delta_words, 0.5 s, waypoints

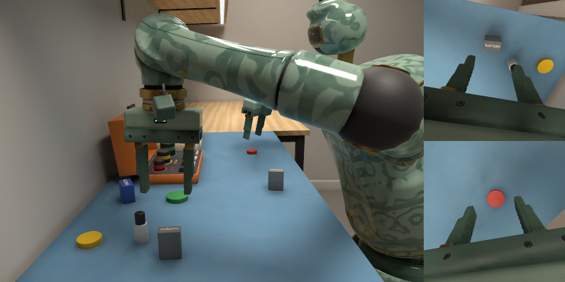R 130 237 1036, -16 98 14, 67 1 75, 60. L -78 187 468, -3 100 -2, -100 -3 8, 58. Base. Camera 1087, -1 24 97, 100 3 0

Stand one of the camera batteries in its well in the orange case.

L right 1 down 37 near 10 tipaway 1 ccw 8 tipright 1 B500501500
